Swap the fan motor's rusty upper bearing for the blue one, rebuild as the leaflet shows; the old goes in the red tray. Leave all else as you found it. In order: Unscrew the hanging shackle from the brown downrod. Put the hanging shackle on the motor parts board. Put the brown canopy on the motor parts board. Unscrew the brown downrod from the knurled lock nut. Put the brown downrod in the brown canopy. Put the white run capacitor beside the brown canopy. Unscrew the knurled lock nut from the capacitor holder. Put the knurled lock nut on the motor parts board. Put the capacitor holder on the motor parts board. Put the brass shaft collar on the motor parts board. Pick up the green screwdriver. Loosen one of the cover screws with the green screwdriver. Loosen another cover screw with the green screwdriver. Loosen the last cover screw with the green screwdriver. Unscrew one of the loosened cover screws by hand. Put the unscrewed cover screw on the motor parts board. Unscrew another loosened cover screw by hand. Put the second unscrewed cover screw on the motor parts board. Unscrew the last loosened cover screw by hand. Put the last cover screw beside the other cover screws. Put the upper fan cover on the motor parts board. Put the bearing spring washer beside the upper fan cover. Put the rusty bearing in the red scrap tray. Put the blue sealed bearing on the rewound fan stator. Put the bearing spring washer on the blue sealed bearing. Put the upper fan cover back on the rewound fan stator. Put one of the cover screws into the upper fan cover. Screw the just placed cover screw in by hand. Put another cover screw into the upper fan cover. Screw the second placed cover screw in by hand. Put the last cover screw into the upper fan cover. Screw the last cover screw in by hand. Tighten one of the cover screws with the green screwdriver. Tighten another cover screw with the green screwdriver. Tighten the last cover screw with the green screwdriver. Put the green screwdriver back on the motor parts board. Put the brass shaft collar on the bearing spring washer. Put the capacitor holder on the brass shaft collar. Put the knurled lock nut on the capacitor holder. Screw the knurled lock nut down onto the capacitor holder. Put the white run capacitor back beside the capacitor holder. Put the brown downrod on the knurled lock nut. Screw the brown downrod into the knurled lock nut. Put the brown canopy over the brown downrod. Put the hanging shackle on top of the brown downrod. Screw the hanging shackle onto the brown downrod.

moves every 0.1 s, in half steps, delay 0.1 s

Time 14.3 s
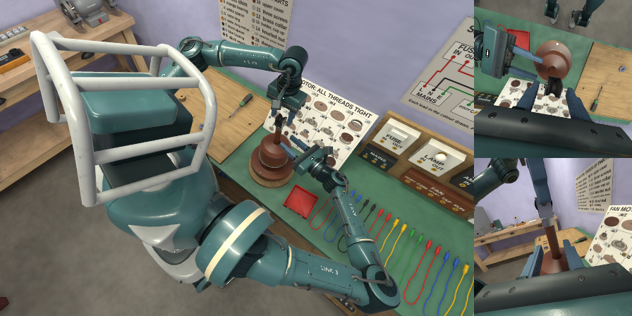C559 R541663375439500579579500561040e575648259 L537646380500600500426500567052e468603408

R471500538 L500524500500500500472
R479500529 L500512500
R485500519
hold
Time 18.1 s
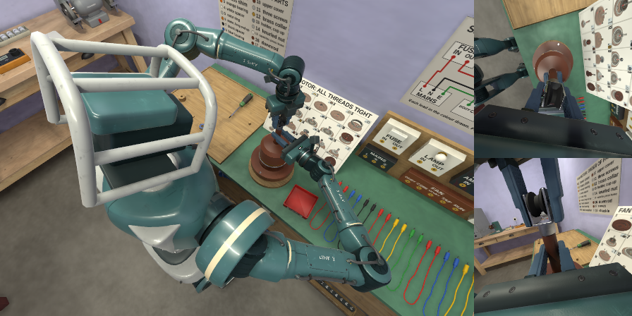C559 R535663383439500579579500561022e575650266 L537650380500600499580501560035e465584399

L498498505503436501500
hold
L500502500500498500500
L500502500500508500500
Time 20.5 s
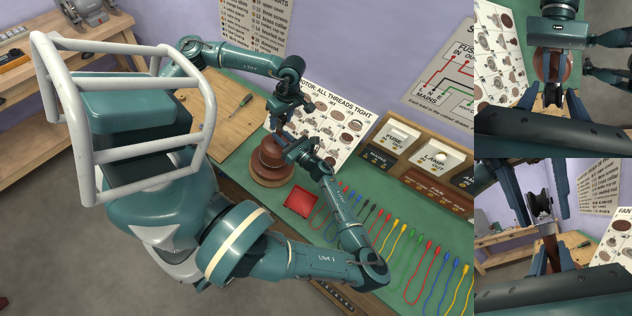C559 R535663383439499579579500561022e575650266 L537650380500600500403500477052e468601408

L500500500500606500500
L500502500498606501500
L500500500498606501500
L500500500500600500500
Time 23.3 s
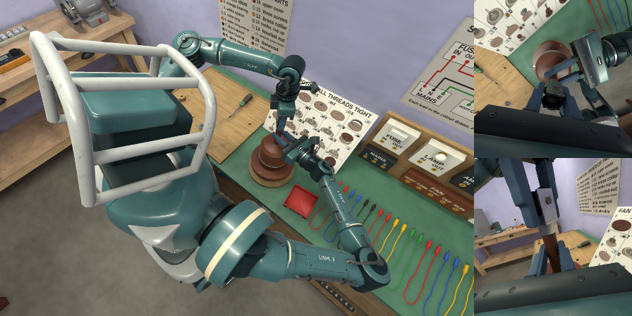C559 R535663383439499579579500561022e575650266 L537650380499600499515499401033e467596406

L499500503503392501500
L499500503503394501500
L499500503503394501500
L499500503503396501500
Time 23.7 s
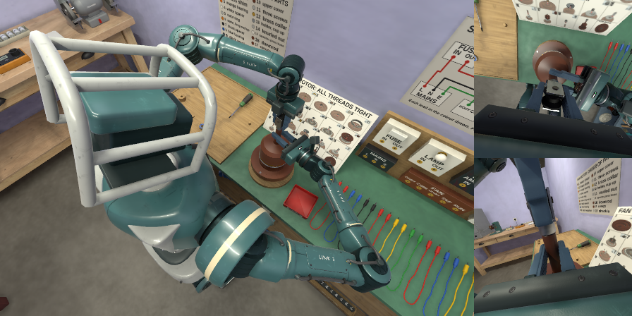C559 R535663383439500579579500561022e575650266 L537650380500600499587499450033e466591404

L499500503503394501500
L499500503503394501500
L499500503503394501500e500472479
L499500503503394501500
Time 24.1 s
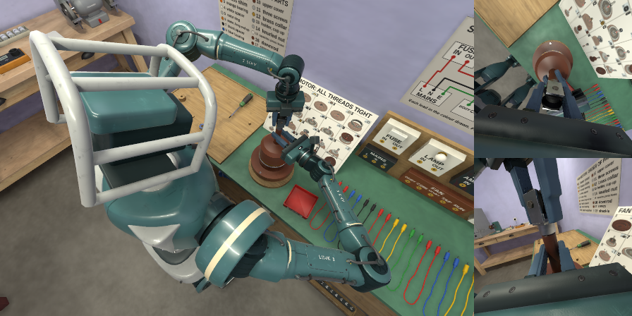C559 R535663383439500579579500561022e575650266 L537650380500600499597500526033e465586402

L499500503501394502500
L499500503501402502500
L499500503501438502500
L499500503501478502500
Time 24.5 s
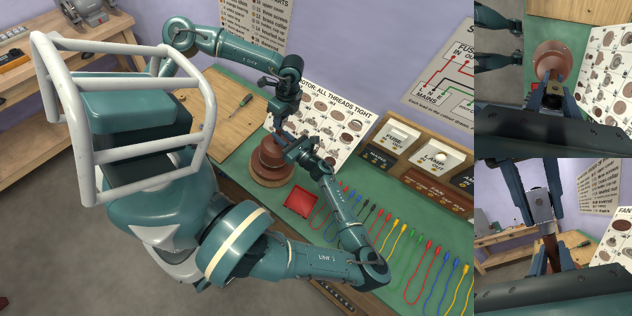C559 R535663383439500579579500561022e575650266 L537650380500600499569500573033e465582398

L499500503501496502500
hold
L498500501501500502519
hold
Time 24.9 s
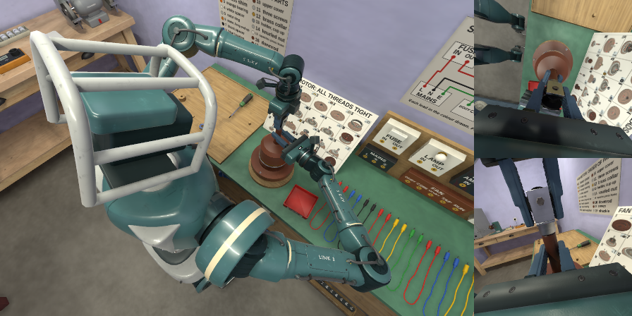C559 R535663383439500579579500561022e575650266 L537650380500600499567501574039e465582398

hold
L500500500
L500500500500508500500
L500500500500544500500
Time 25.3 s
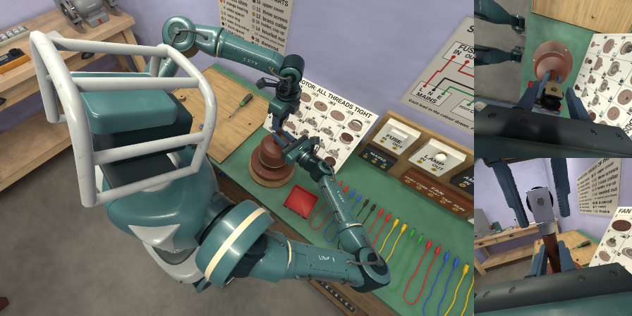C559 R535663383439499579579500561022e575650266 L537650380499600500571501570052e465582398

L500500500500584500500
L500500500500602500500
L500502500500606500500
L500502500500606500500
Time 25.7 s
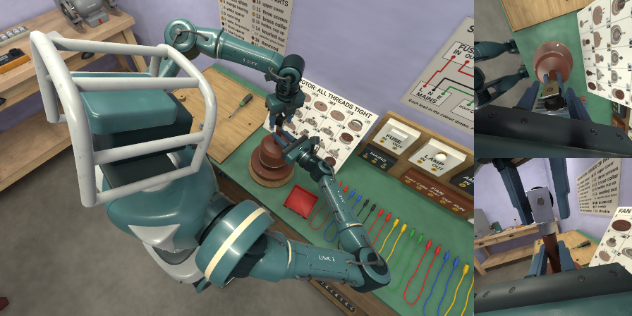C559 R535663383439499579579500561022e575650266 L537650380499600500600500503052e466587402

L500500500500606500500
L500500500500604500500
L500500500498604501500
L502500499498604501500e504516507
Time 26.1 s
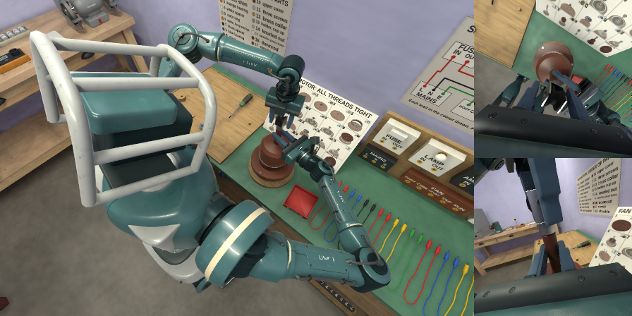C559 R535663383439499579579500561022e575650266 L537650380499600500579500439052e466592404

L502500499500606500500
L499500498500606500500
L499502498500606500500
L501500502500606500500
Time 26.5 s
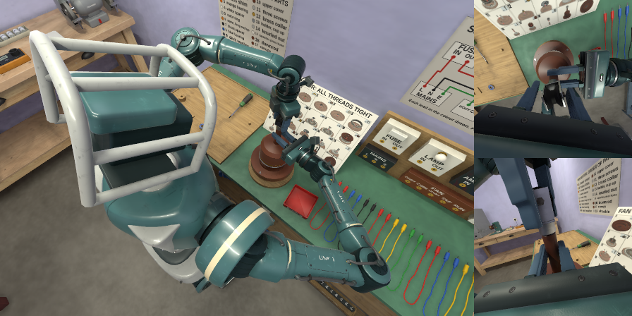C559 R535663383439499579579500561022e575650266 L537650380500600500503500400052e467595406

L500500500498606501500
L500500500498604501500
L500502500500604500500
L500500500500606500500
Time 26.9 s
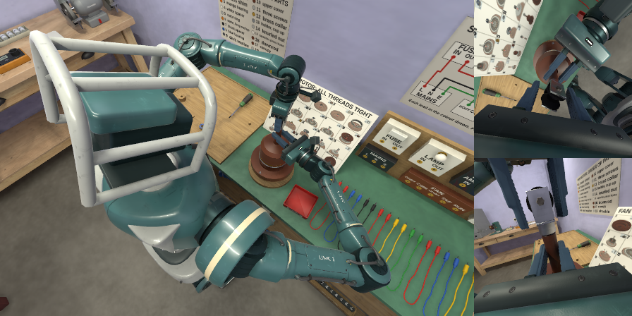C559 R535663383439499579579500561022e575650266 L537650380499600500439500421052e467599407

L500500500498606501500e501508502
L500500500498606501500
L502500499500606500500
L502500499500604500500
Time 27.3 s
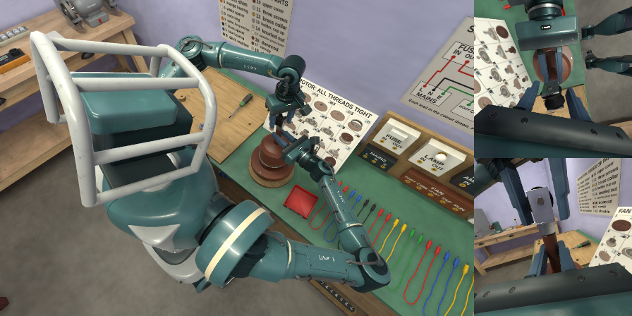C559 R535663383439499579579500561022e575650266 L537650380499600500400499497052e468602408

L500500500498606501500
L500500500498606501500
L500500500500598500500
L500500500500562500500
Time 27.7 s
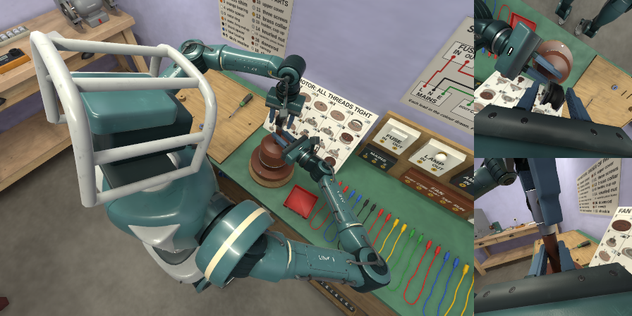C559 R535663383439499579579500561022e575650266 L537650380499600500419499559052e468605409

L500500500500524500500
hold
L500500500500500500473
hold
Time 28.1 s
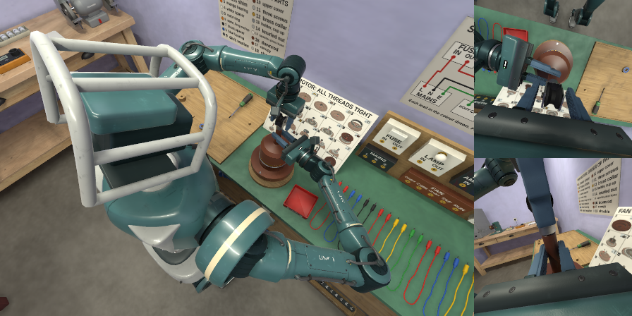C559 R535663383439499579579500561022e575650266 L537650380499600500426500568045e468605409

hold
hold
hold
hold
L500500500500492500500
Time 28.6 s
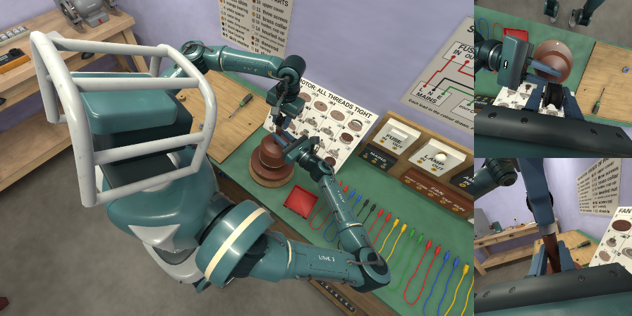C559 R535663383438500579579500562022e575650266 L537650380499600500426500568035e468605409

L500500500500456500500
L500500500500418500500
L500500500500398500500
L500500500500394500500e496482497
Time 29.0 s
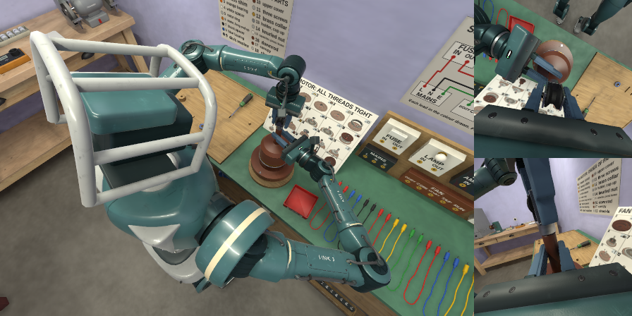C559 R535663383438500579579500562022e575650266 L537650380499600500405499532035e468604408

L500500500502396499500
L500500500502394499500
L501500502502394499500
L501500502502394499500
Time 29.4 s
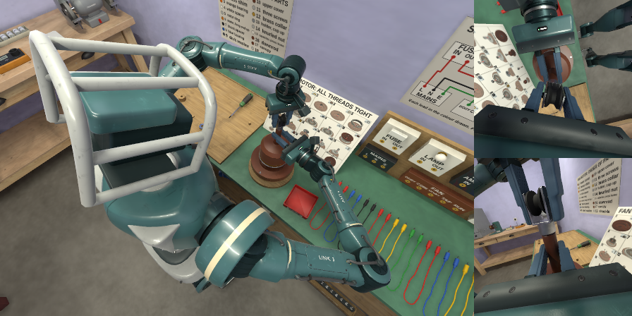C559 R535663383438499579579500562022e575650266 L537650380499600500415499447035e468600408

L501500502502394499500
L501500502502394499500
L499500503502396499500e494478494
L499500503502396499500
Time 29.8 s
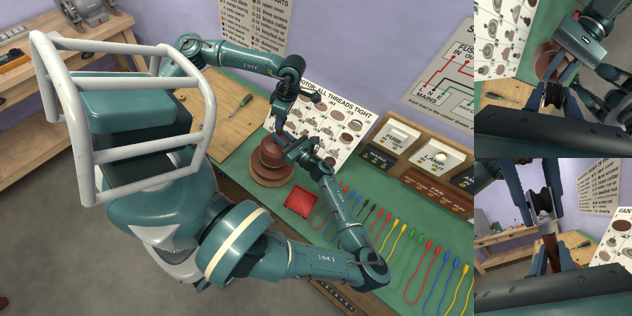C559 R535663383438500579579500562022e575650266 L537650380499600499468499405035e467597407

L501500502503394501500
L501500502503392501500
L499500503503394501500
L499500503503394501500
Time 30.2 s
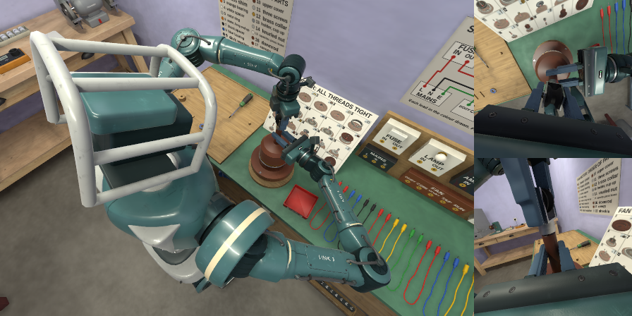C559 R535663383439500579579500561022e575650266 L537650380499600499544499410035e466594405

L499500503503394501500
L499500503503394501500
L499500503503394501500e498472483
L499500503503394501500
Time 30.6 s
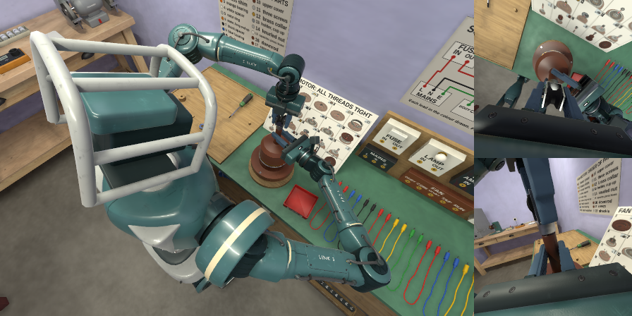C559 R535663383439500579579500561022e575650266 L537650380500600499597500477035e466589403

L498500501503394501500
L499500503501394502500
L499500503501394502500
L499500503501400502517
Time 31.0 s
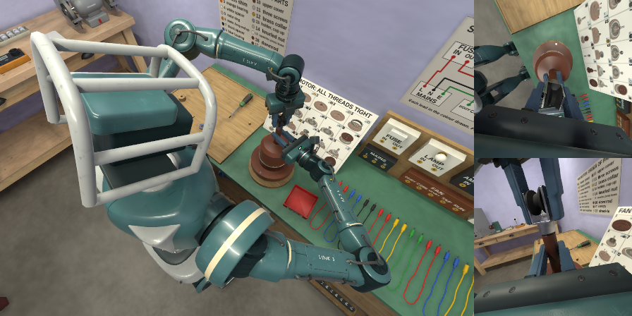C559 R535663383439500579579500561022e575650266 L537650380500600499585500552035e465584400

L498500501503436501500
hold
hold
L500500500498508501500
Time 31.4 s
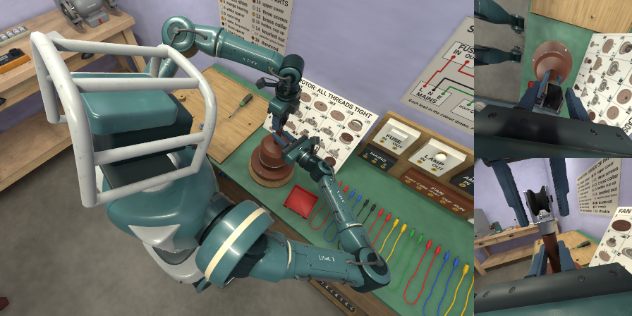C559 R535663383439499579579500561022e575650266 L537650380500600500567500574052e465582398

L500500500498544501500
L500500500500584500500
L502500499500604500500
L500502500500606500500
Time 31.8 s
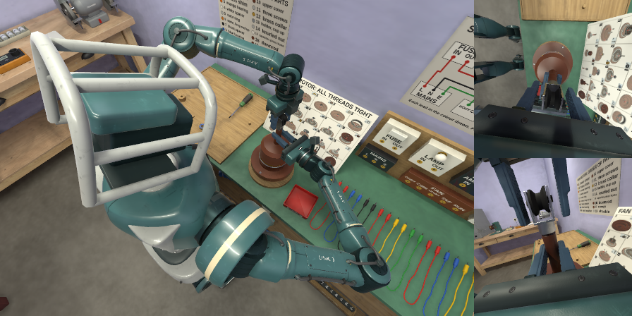C559 R535663383439499579579500561022e575650266 L537649380500600500591500541052e465586401

L500502500500604500500
L500500500500606500500
L500500500500606500500
L502500499498606501500
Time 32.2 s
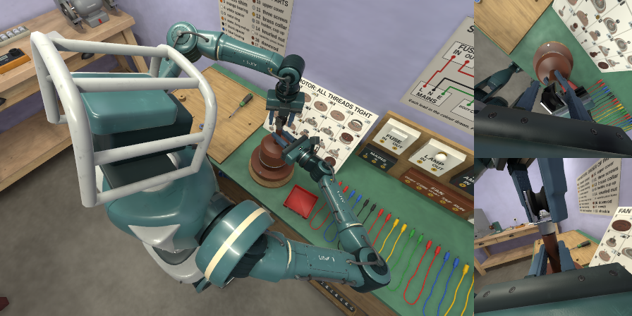C559 R535663383439499579579500561022e575650266 L537650380500600500589500455052e466591404

L502500499498604501500e504514507
L500500500500606500500
L500500500500608500500
L499502498500606500500
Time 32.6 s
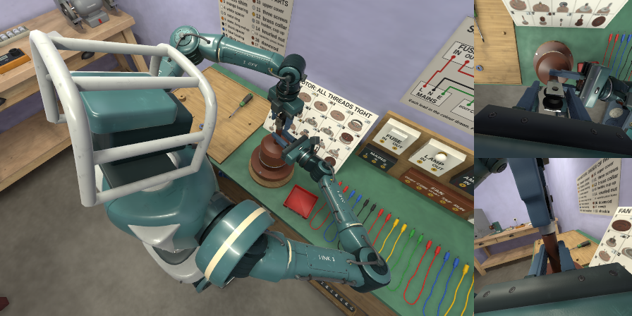C559 R535663383439499579579500561022e575650266 L537649380499600500541500409052e467594406

L500500500500604500500
L500500500498606501500
L500500500498606501500
L500502500500606500500
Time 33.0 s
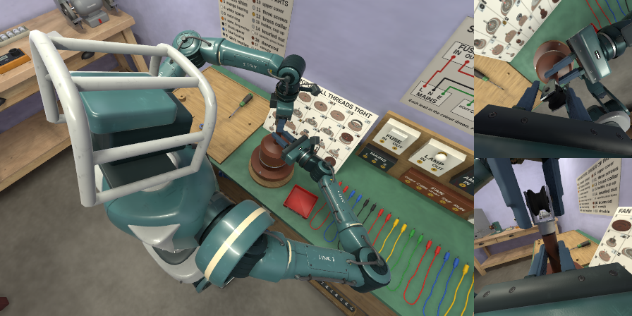C559 R535663383439499579579500561022e575650266 L537650380499600500465500406052e467598407

L500500500500606500500
L500500500498606501500
L500500500498606501500
L500500500500606500500e501508502
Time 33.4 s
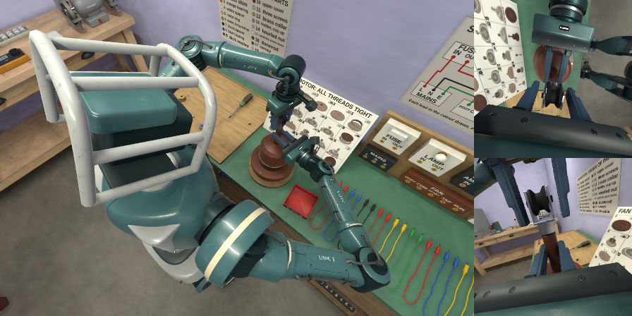C559 R535663383439499579579500561022e575650266 L537650380499600500405499468052e468602408

L502500499500608500500
L502500499500606500500
L500500500498604501500
L498500501498598501500
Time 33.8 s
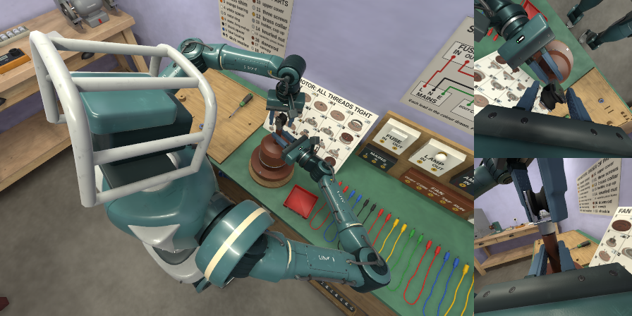C559 R535663383439499579579500561022e575650266 L537650380499600500407499536052e468604408

L500500500500562500500
L502500499500522500500
hold
L500500500
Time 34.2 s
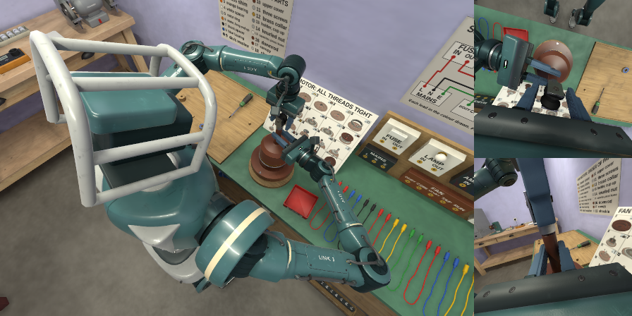C559 R535663383439499579579500561022e575650266 L537650380499600500426500568052e468605409

L498500501500500500473
hold
L500500500
hold
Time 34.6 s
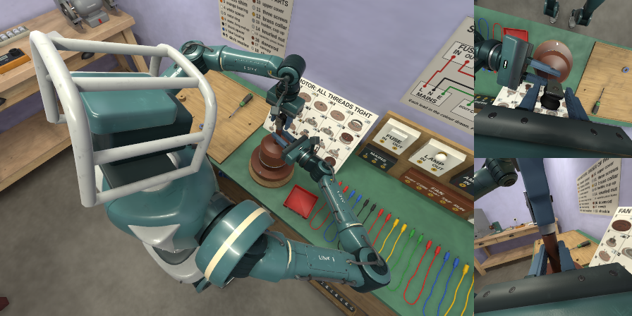C559 R535663383439499579579500561022e575650266 L537650380499600500426500568038e468605409

hold
hold
L500500500500492500500
L500500500500454500500
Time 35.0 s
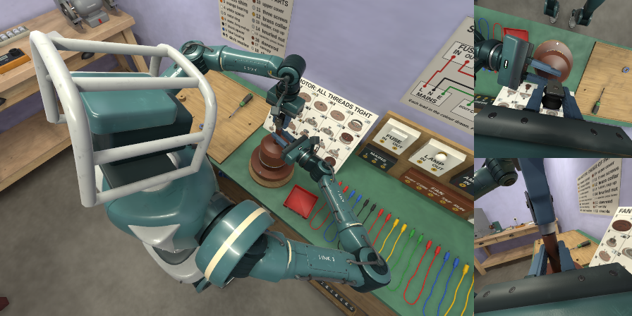C559 R535663383438500579579500562022e575650266 L537650380500600500425500566033e468605409

L500500500500414500490
L500500500500394500500
L500500500500390500500e496484497
L500500500502390499500
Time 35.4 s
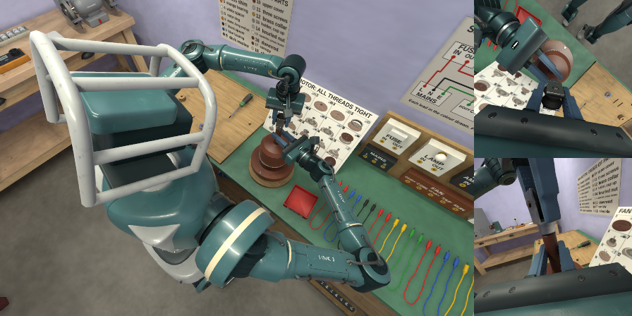C559 R535663383438499579579500562022e575650266 L537650380499600500400499501033e468603408

L500500500502390499500
L500500500502390499500
L501500502502390499500
L501500502502390499500e496476493
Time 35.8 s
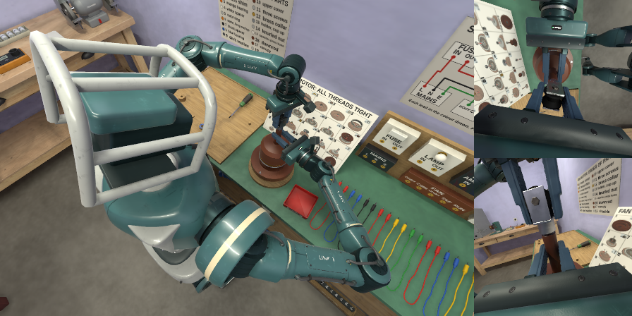C559 R535663383438499579579500562022e575650266 L537649380499600499424499435033e467600408

L501500502502390499500
L501500502502390499500
L501500502503388501500
L501500502503388501500
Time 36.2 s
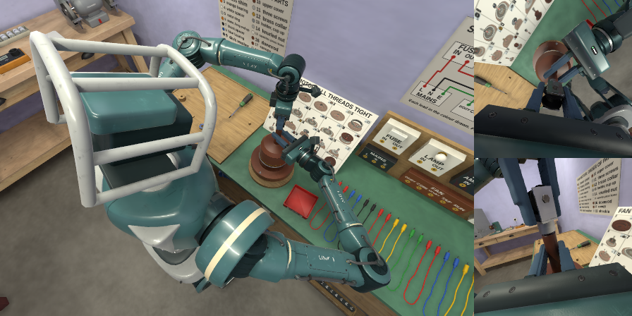C559 R535663383439499579579500561022e575650266 L537649380499600499505499400033e467596406

L499500503503390501500
L499500503503390501500
L499500503503388501500
L499500503503388501500
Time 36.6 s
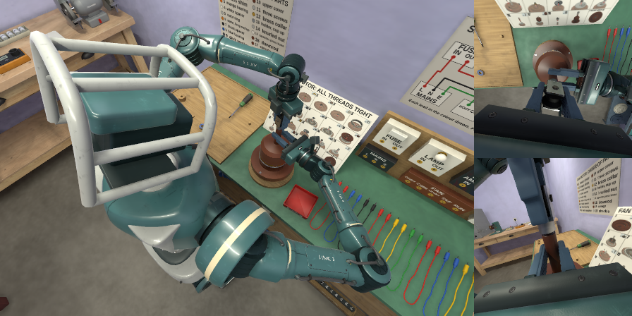C559 R535663383439500579579500561022e575650266 L537649380500600499577499436033e466592405

L499500503503390501500e499472485
L499500503503390501500
L499500503503390501500
L499500503503390501500
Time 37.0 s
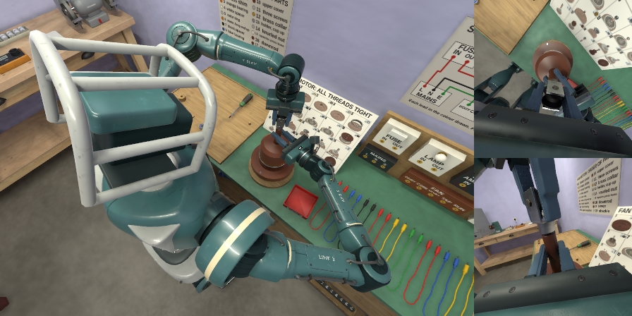C559 R535663383439500579579500561022e575650266 L537649380500600499599500511033e465587402

L499500503501390502500
L499500503501390502500
L499500503501396502500
L499498503501436502500
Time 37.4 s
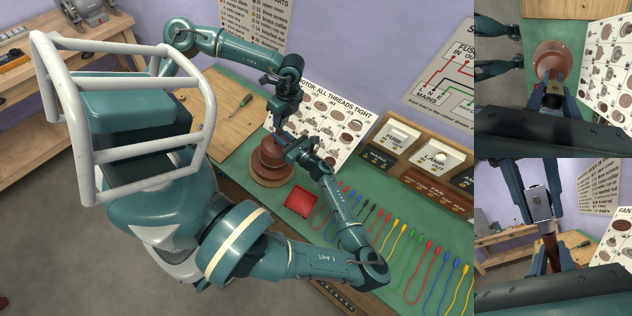C559 R535663383439500579579500561022e575650266 L537649380500600499562500579033e465582399

L499496503501476502500
L499494503
hold
hold
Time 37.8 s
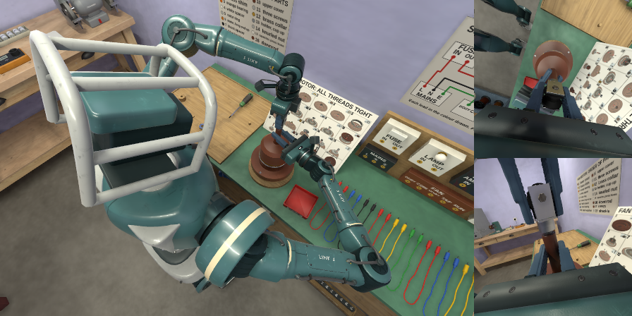C559 R535663383439500579579500561022e575650266 L537649380500600499553501585033e465582398

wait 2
L498500501
L498502501
L499504503503500501519
L499504503
hold
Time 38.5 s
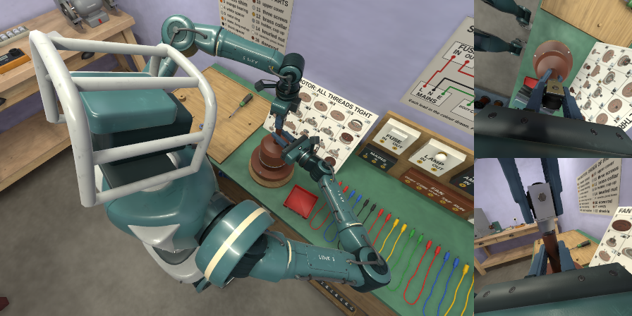C559 R535663383439499579579500561022e575650266 L537649380500600500552500585044e465582398

hold
L499500498500508500500
L499500498498544501500
L500502500498584501500
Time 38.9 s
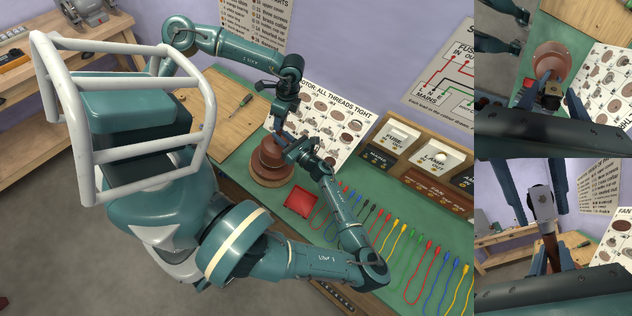C559 R535663383439499579579500561022e575650266 L537649380500600500557500582052e465582398

L501502502500602500500
L500500500500606500500
L502500499500606500500
L500500500500606500500
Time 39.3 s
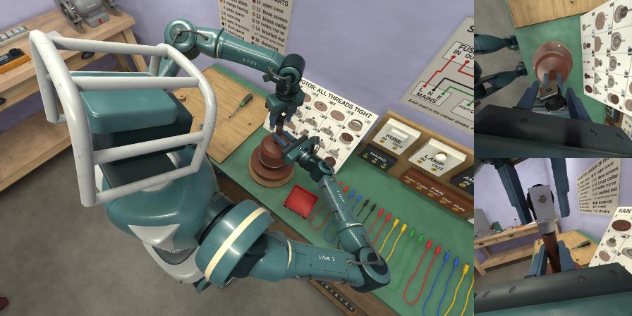C559 R535663383439499579579500561022e575650266 L537649380499600500598501521052e466587402

L500500500498606501500e500516509
L500500500498600501500
L502502499500562500500
hold
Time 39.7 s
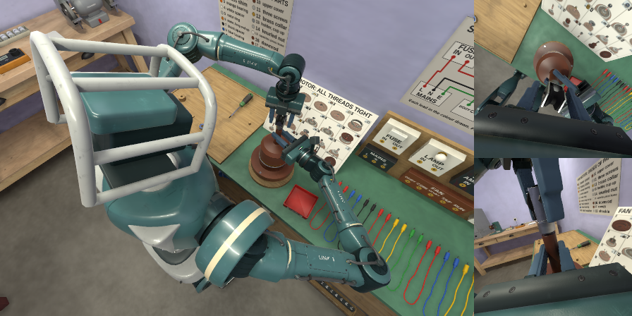C559 R535663383439499579579500561022e575650266 L537649380499600500587501451052e466591404

L500500500500504500500
L500500500500500500473
L500500500
hold
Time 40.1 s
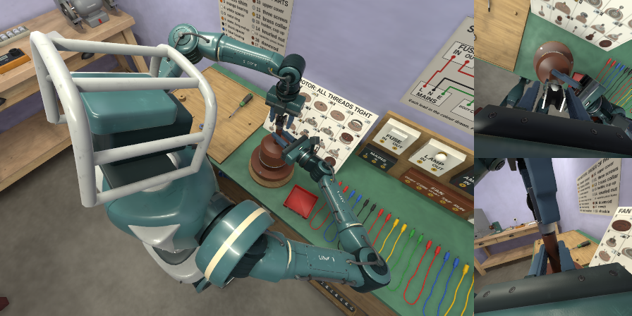C559 R535663383439499579579500561022e575650266 L537649380499600500585501447041e466591404

hold
L500500500500492500500
L500500500500456500500
L500500500500418500500
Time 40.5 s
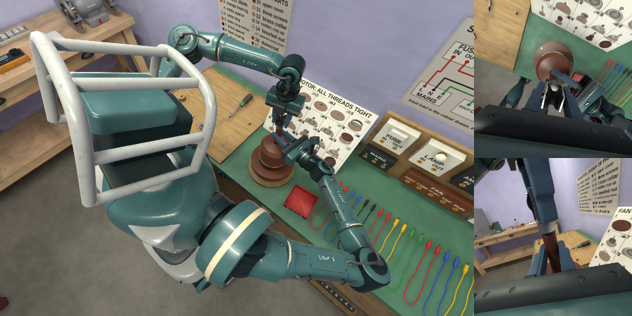C559 R535663383438499579579500562022e575650266 L537649380499600500591500459035e466590404

L500500500500398500500
L500500500500394500500
L500500500502394499500
L500500500502394499500
